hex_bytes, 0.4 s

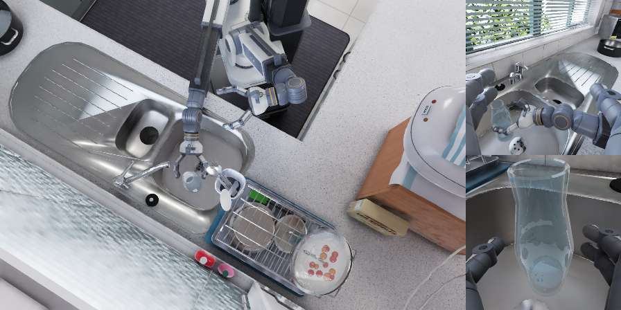R -171 1390 230, -5 40 -91, -100 0 5, 89, tips 0 -54 146, 12 52 146, -12 52 146. L -25 1071 402, -96 21 -18, -18 0 98, 109, tips 0 64 146, 12 -62 147, -12 -62 147. Camera 1545, 0 98 22, 100 0 0

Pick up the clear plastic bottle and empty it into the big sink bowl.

7F080384780080080055B80083B8008007C08008007C080080080080080080080021E800800800800800800800800800
